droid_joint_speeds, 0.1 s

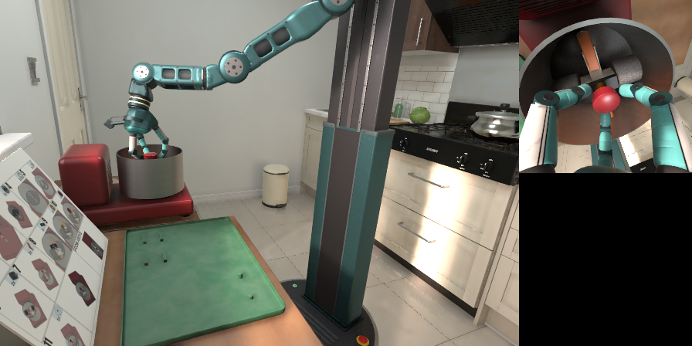R joints 33 48 41 22 -79 114, 534 -293 182, -24 -14 -96, -83 -49 28, 50, tips 0 -33 152, 29 16 152, -29 16 153. Torso joints 798. Base. Camera 824 664 445, -58 -75 -31, -80 60 4

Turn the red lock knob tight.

[-0.01, -0.02, 0.05, 0.14, -0.55, -1.28, 0.66, 0.000, 0.000, 0.000, 0.000, 0.000, 0.000, 0.000, 0.000, 0.000, 0.000, 0.000, 0.000, 0.00]
